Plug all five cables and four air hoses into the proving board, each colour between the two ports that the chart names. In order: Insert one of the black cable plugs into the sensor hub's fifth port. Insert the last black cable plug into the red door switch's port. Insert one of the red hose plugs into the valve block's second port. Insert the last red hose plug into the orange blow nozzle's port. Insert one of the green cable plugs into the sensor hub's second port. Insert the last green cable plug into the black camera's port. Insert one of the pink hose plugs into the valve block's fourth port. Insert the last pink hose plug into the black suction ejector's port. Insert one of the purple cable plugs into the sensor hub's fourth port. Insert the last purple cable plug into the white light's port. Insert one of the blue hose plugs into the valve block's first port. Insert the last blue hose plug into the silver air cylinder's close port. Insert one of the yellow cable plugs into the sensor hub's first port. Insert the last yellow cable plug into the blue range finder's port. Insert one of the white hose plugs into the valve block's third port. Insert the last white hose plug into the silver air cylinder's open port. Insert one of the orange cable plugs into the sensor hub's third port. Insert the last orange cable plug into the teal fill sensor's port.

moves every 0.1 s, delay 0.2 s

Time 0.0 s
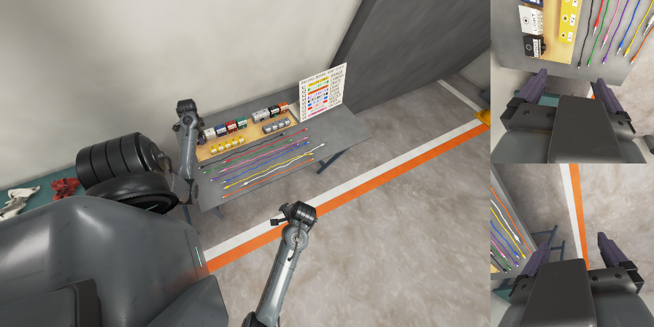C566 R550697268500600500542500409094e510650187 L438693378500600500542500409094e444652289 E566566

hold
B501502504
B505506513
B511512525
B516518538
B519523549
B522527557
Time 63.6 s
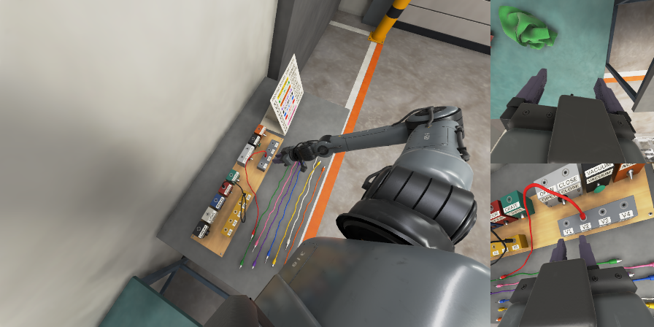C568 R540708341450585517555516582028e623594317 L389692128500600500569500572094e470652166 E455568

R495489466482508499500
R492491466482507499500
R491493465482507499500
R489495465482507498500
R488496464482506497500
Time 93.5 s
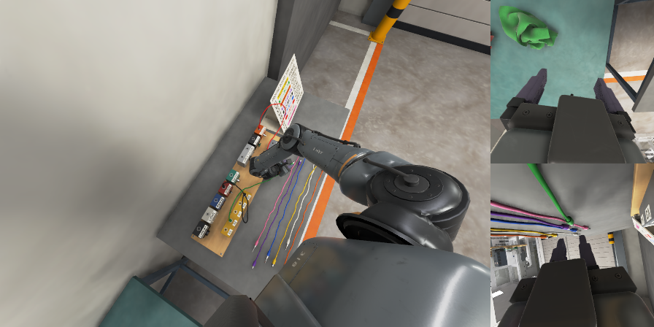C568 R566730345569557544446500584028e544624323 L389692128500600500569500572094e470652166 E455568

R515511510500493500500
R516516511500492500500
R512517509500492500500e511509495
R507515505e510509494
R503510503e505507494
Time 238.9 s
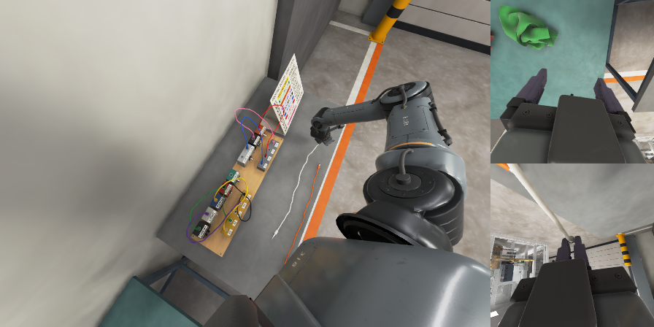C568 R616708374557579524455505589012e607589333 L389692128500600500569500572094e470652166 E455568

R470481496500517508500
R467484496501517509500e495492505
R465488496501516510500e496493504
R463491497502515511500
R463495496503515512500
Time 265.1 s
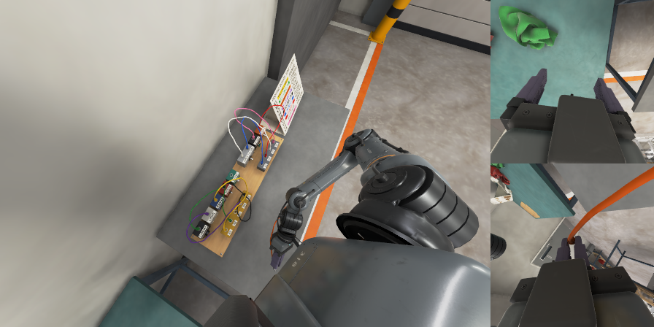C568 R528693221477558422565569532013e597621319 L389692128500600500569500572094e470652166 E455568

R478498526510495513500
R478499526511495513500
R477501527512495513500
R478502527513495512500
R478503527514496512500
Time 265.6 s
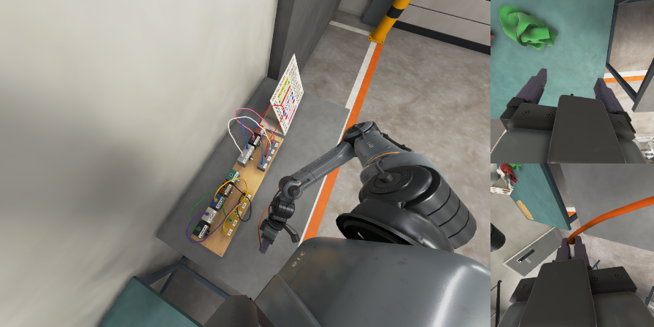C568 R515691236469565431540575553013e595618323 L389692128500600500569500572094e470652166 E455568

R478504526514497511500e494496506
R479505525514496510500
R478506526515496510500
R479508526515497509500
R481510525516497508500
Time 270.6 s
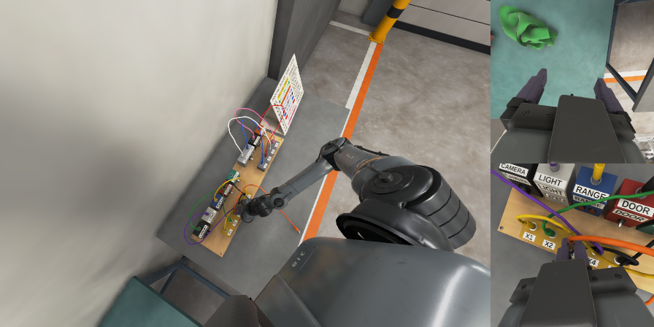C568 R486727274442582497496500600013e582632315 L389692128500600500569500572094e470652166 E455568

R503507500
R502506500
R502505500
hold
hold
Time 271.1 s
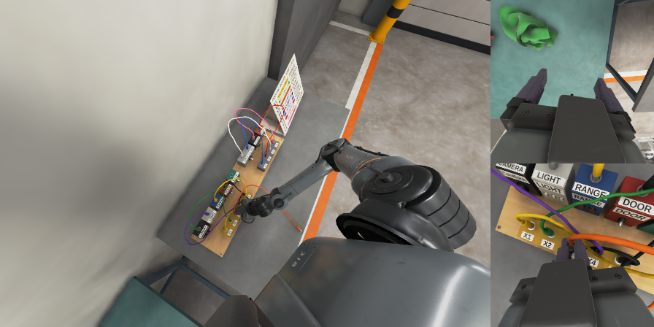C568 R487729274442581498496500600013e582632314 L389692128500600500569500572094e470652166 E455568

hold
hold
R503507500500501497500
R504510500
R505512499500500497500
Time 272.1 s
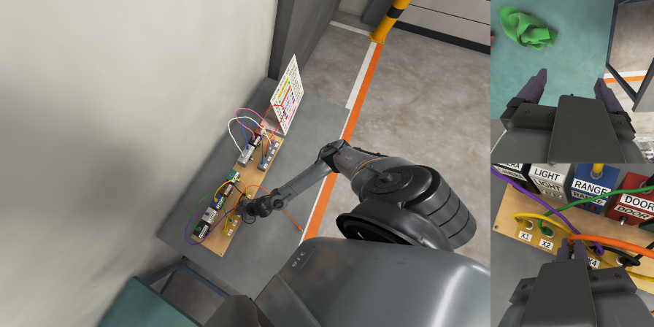C568 R487730274442582498497500600013e581633313 L389692128500600500569500572094e470652166 E455568

R500500500
hold
hold
R501500500
R501501500500500499515
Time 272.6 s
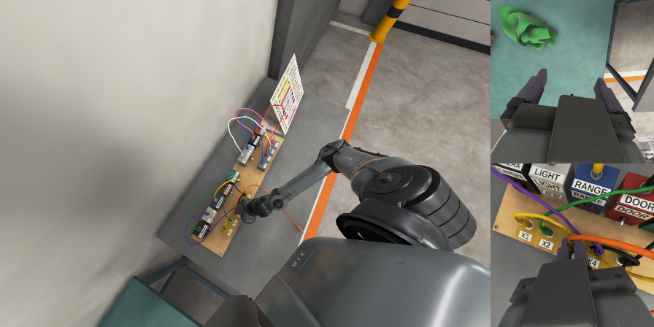C568 R487730274442582498496500600013e581633314 L389692128500600500569500572094e470652166 E455568

hold
hold
hold
hold
hold
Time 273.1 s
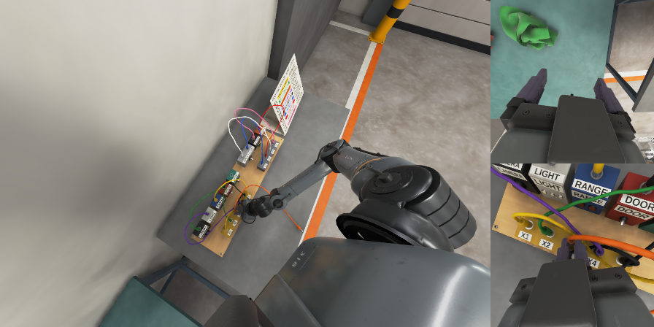C568 R486730274442582498496500600025e581633314 L389692128500600500569500572094e470652166 E455568

R503501502
R509492502500501500500e506493507
R516480502499501500500
R525470502498501498500
R530465500495502497500
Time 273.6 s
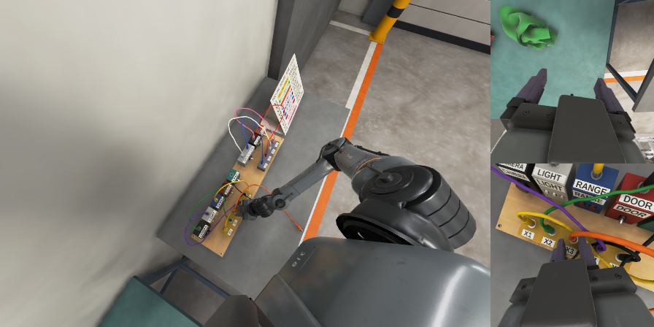C568 R490726274442582498497500600028e584630316 L389692128500600500569500572094e470652166 E455568

R530469498491504494500
R527476497488505491500
R524481496487505489500
R524484496487505488500
R525486496487505488500
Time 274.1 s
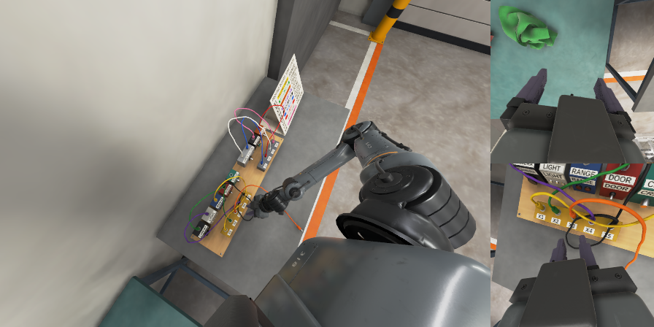C568 R506710273453588487505517598028e596617324 L389692128500600500569500572094e470652166 E455568

R527487496487505487500
R528488495488504486500
R529490495488504486500e498487509
R530492494489504485500
R531493495490503485500
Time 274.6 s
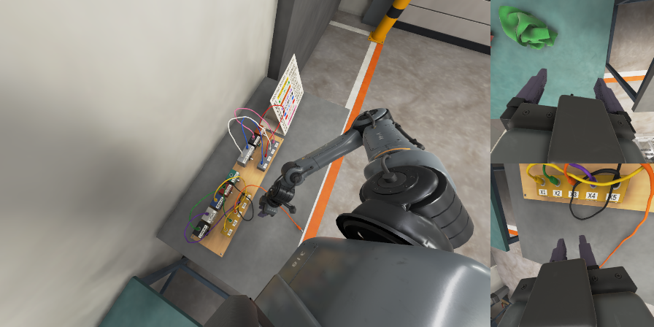C568 R521703271474592470521536591028e598608329 L389692128500600500569500572094e470652166 E455568

R531495494490503485500
R532497493490503484500
R532499493491503483500
R532501494492503483500
R532503494493503483500
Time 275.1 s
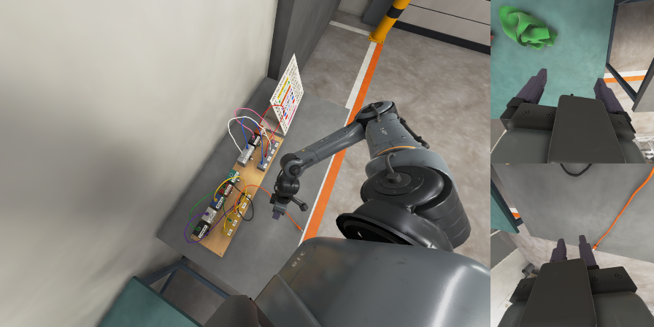C568 R537701268496590456536542583028e598605330 L389692128500600500569500572094e470652166 E455568

R531506493494503483500
R529509493495503483500
R527512493495503482500
R525515494496504482500
R522518495497504483500
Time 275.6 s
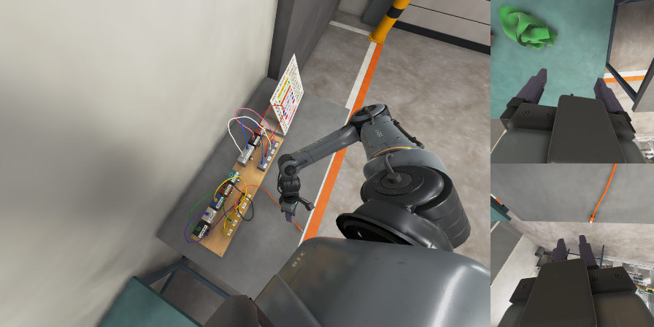C568 R556705264524580444557535575028e594610330 L389692128500600500569500572094e470652166 E455568

R519520495498504483500
R515522495499504482500
R512523495499505483500e473520493
R510524495500505483500e468516496
R508527497501505485500e464517494
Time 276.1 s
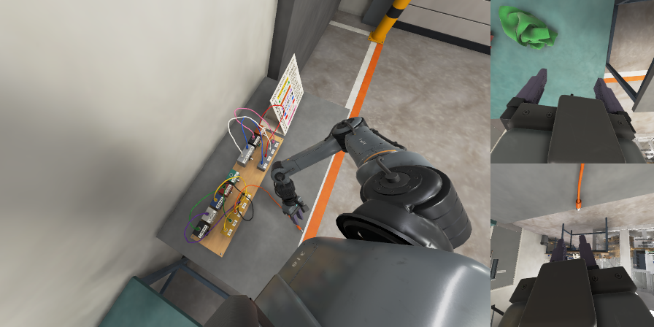C568 R566716261543566438572516568028e584620326 L389692128500600500569500572094e470651166 E455568

R505530497501504487500e467518490
R504525498501502492500
R502517498501501497500
R502509500
hold
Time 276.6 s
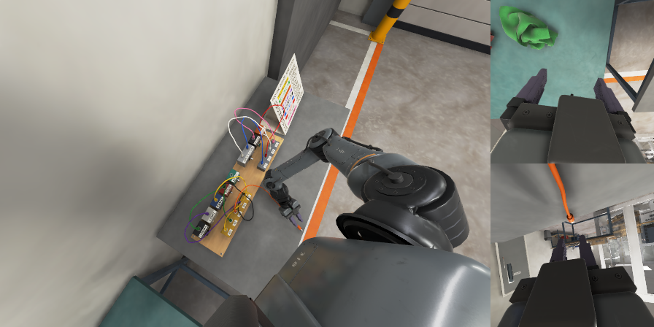C568 R569729260552557436578500563028e570628322 L389692128500600500569500572094e470652166 E455568

hold
hold
R506508493500498500500
R512516486500497500500
R514521484500496500500
R511523488500496500500
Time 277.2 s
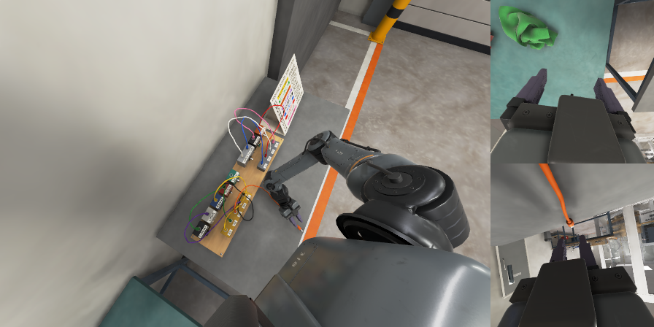C568 R570732259553557437577499564028e569631319 L389692128500600500569500572094e470652166 E455568

R506518493
R502512497
R501506500
hold
R500503500501500501472
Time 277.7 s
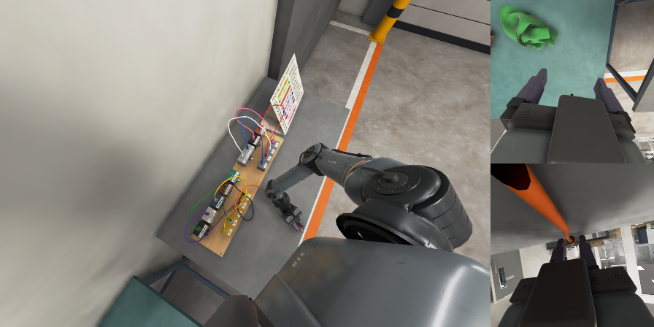C568 R575742253556557439574500567028e565637311 L389692128500600500569500572094e470652166 E455568

hold
hold
hold
hold
hold
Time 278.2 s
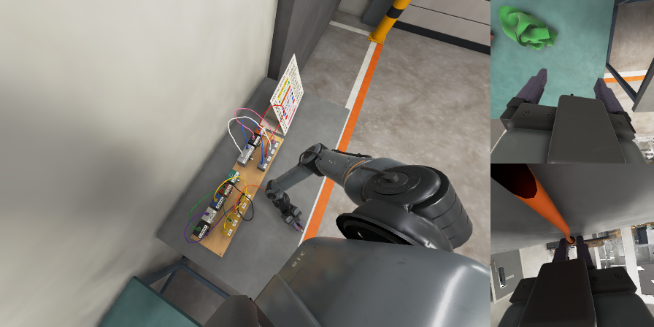C568 R575742253555557439574500567014e565637311 L389692128500600500569500572094e470652166 E455568

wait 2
R501490500
R501476500501500502500
R499462502501499507500
R495454504502499512500e536465531
R491453506503499515500e537460529
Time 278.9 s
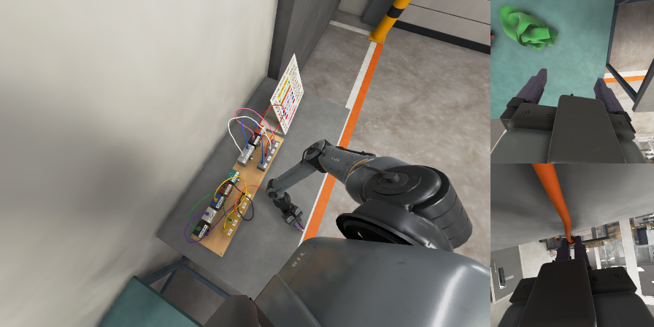C568 R576732247554558439575500567013e571629309 L389687124500600500570500571094e470647161 E455568

R488454507503499517500
R483456510503499517500
R478459515504499517500
R473464519505500516500
R467469523506500516500
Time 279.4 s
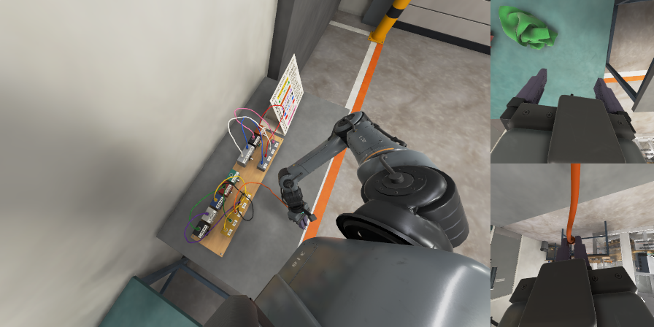C568 R569712257537575445569517570013e589613329 L389692128500600500569500572094e470652166 E455568

R462475527507500516500
R460481529508501515500
R458488531508501514500
R456494532509501514500e498490505
R455498533510501514500
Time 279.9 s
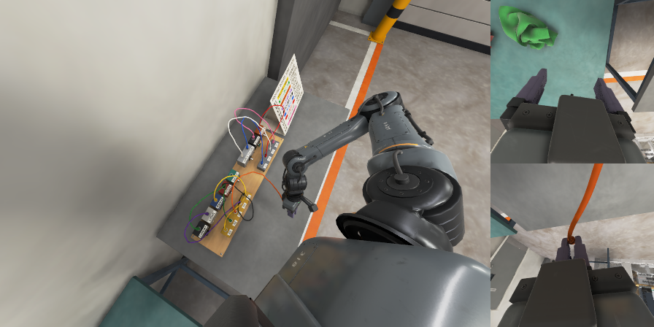C568 R548695272508590457562529573013e599597334 L389692128500600500569500572094e470652166 E455568

R456499533511501513500
R456500533511501513500
R456501534512501512500
R456501534513501511500
R456500533513501511500e487505504
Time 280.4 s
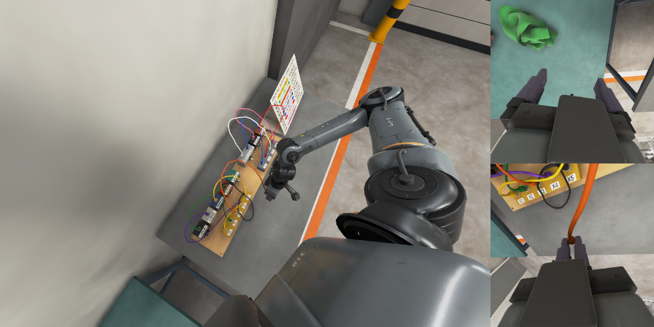C568 R525694288486595473556530578013e596596336 L389693128500600500569500572094e470652166 E455568

R457502534514501511500e486506503
R458505534515500510500e486510501
R458508533515500510500e485512499
R460512532516500509500e484515498
R464518530516499508500e483518496
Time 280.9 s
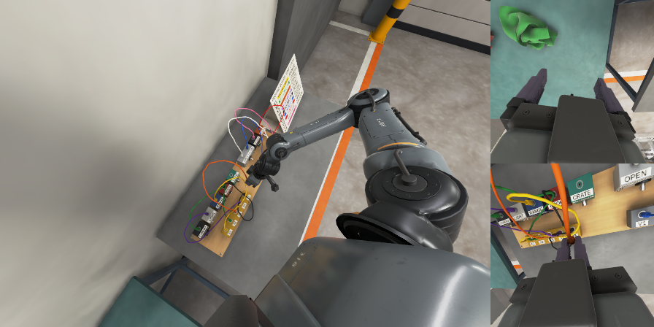C568 R500695307466594498551520584013e588600337 L389692128500600500569500572094e470652166 E455568

R468525526516498507500e482521494
R476533519513498506500e482522492
R485538512510499504500e483522491
R494531505
R499520500502500501500
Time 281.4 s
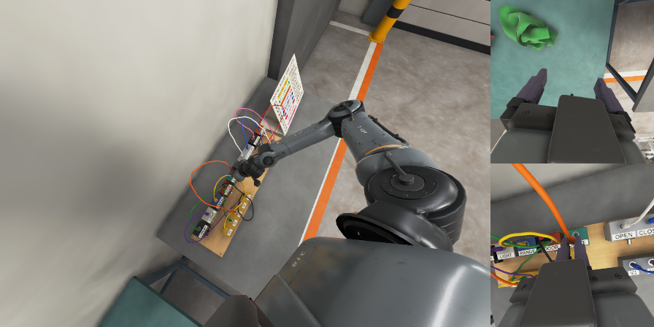C568 R481707322453585522547503588013e578610335 L389692128500600500569500572094e470652166 E455568

R501510500
hold
hold
hold
hold
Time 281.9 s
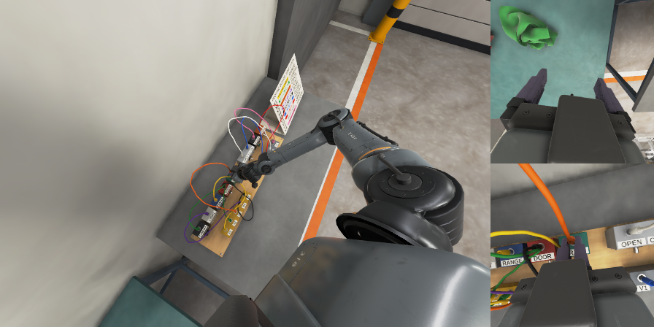C568 R481711319451583527548500588013e577611326 L389687124500600500570500571094e470647161 E455568

R500506500500500501500
R500512500
R500511499
R500507499
R501506500
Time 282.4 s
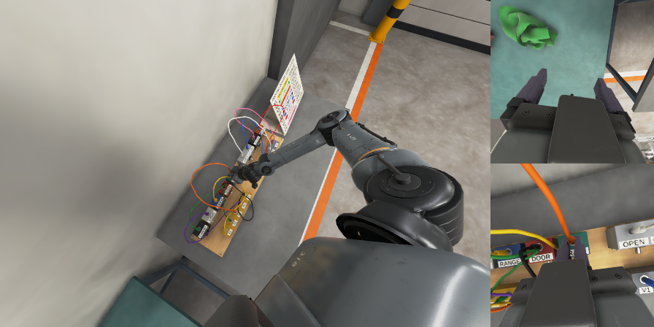C568 R482714319451583527548500587013e576612325 L389687124500600500570500571094e470647161 E455568

R501507499
hold
hold
R501504499
hold
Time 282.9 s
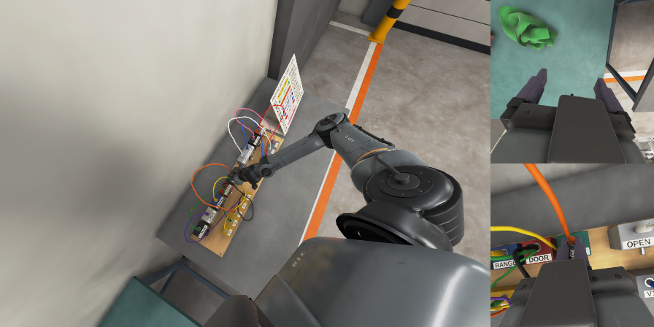C568 R479721324450582527547500588013e573618330 L389692128500600500569500572094e470652166 E455568

hold
R502507498499499498500
R504510497499499497500
R505512496499499497500
R507514495
R507511495498500496500
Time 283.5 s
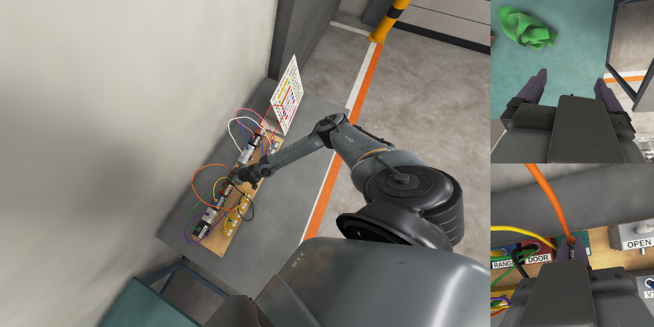C568 R479723324450583526547500588013e573619330 L389692128500600500569500572094e470652166 E455568

R506510496498500496500
R503506498499500499500
R500501500500500501500
R500500500e497497502
hold
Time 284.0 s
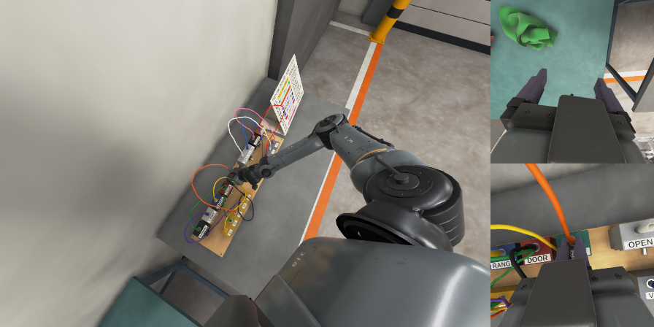C568 R479723324449582527547500588013e573619329 L389692128500600500569500572094e470652166 E455568

hold
hold
R500501500
R500502500500500499516
hold
hold
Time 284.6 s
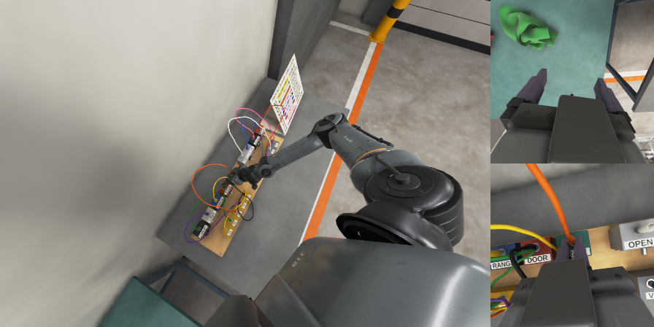C568 R479723324450582527547500588013e572619330 L389692128500600500569500572094e470652166 E455568

R501502500
hold
hold
R501498499
R506488496
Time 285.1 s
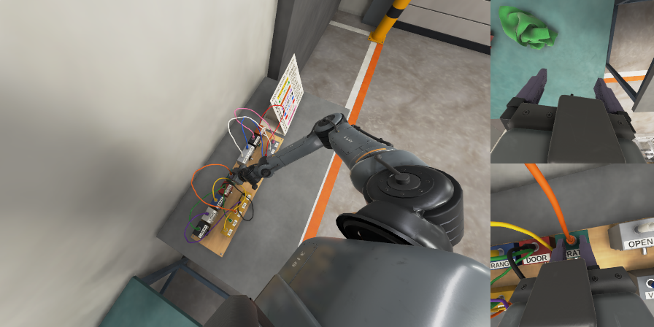C568 R479723324450583527547500588029e572619330 L389692128500600500569500572094e470652166 E455568

R513477493500500501500
R525469490
R534466485501500502500
R540469483502500503500
R544475483503500505540
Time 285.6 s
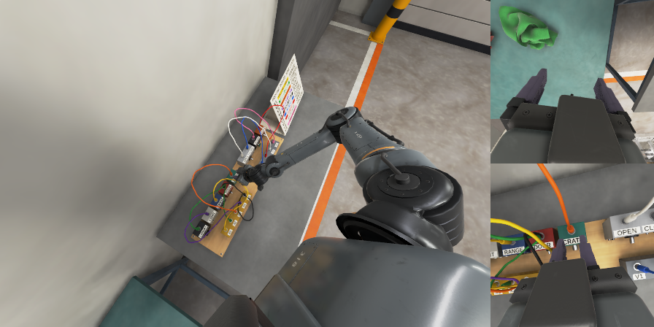C568 R490710319449582527547500588029e585611332 L389692128500600500569500572094e470652166 E455568

R548482483503500506540e536483494
R551489483503500506540
R552494485504500506540
R553497485504500506531
R550498486504500506500
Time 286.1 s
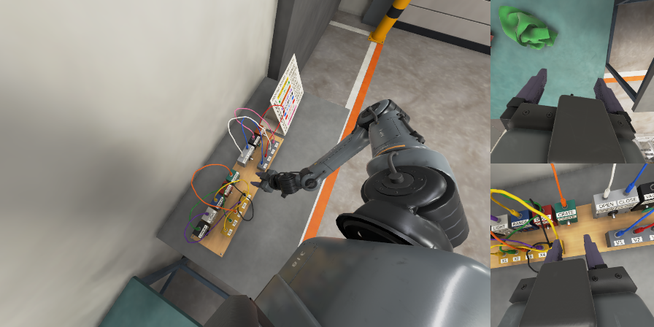C568 R514701311442576530547501588051e601604330 L389692128500600500569500572094e470652166 E455568

R545499488503500506500
R533500491502500504500
R520500494
R508501498
R503501499
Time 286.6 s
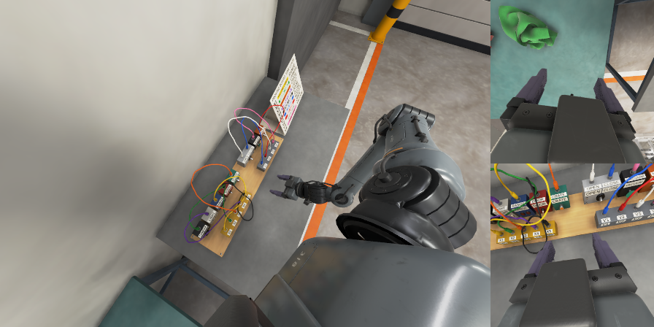C568 R537700304436569534547501588075e613600324 L389692128500600500569500572094e470652166 E455568

hold
hold
hold
hold
hold
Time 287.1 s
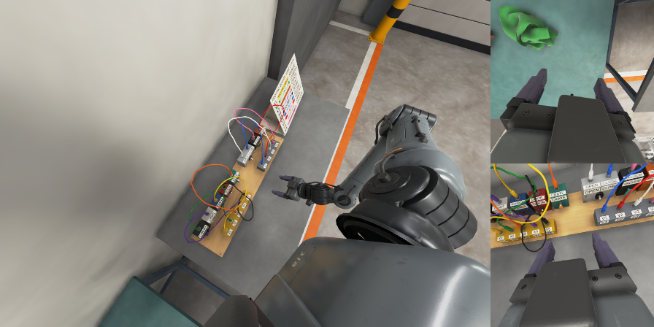C568 R538700304436569534547500588075e613600323 L389692128500600500569500572094e470652166 E455568

hold
hold
hold
hold
hold
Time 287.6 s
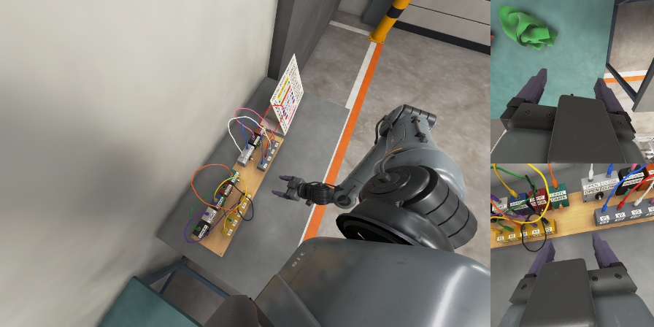C568 R538700304436569534547500588075e613600323 L389692128500600500569500572094e470652166 E455568

done
